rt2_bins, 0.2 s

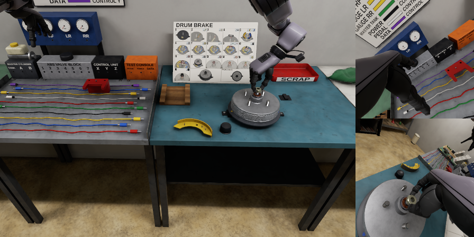R 234 -532 131, 0 0 -100, -24 97 0, 9, tips 14 29 124, 22 62 126, 5 45 63, -12 42 56, -28 40 51. L 335 328 300, 0 0 -100, -100 0 0, 96, tips 15 12 123, 26 -105 124, 5 -106 125, -16 -106 122, -40 -102 103. Base. Camera -588 -223 635, 78 1 -63, 1 -100 -1

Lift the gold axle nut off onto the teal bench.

0 136 131 140 127 129 116 255 128 128 128 128 128 128 128 128 128 128 128 128 128 128 128 128 128 128 128 128 128 0 128 128 128 128 128 128 128 128 128 128 128 128 128 128 128 128 128 128
